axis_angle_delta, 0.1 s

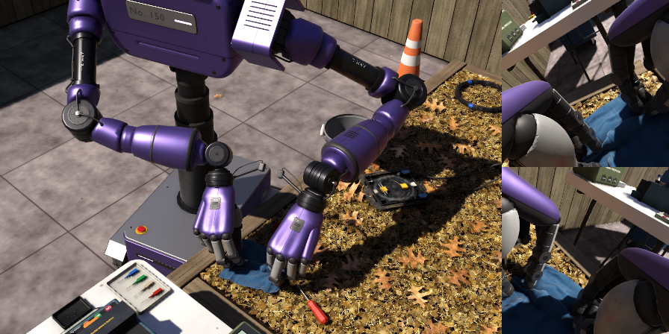R 474 427 577, -1 26 -97, 98 19 4, 0, tips 28 73 213, 40 97 217, 11 99 216, -17 75 98, -38 73 89. L 464 578 577, 0 -8 -100, -100 5 -1, 24, tips 26 -48 218, 42 -89 220, 11 -107 219, -17 -70 116, -37 -68 105. Camera 1665 1085 2066, -69 -35 -63, -45 89 0

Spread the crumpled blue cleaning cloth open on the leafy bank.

right position: 0.0 0.0 0.0; rotation: 0.20 0.96 -0.18 0.1; thumb: -0.1 -0.1 0.0; index: 0.0 -0.1 0.0; middle: 0.0 -0.1 0.0; ring: 0.0 0.1 -0.1; little: 0.1 0.0 0.0
left position: 0.0 0.0 0.0; rotation: -0.56 0.68 0.48 0.1; gripper: 1.3; thumb: 0.1 -1.0 -0.2; index: -0.1 0.2 -0.2; middle: 0.0 0.4 -0.1; ring: -0.1 0.0 -0.5; little: 0.0 0.0 -0.5
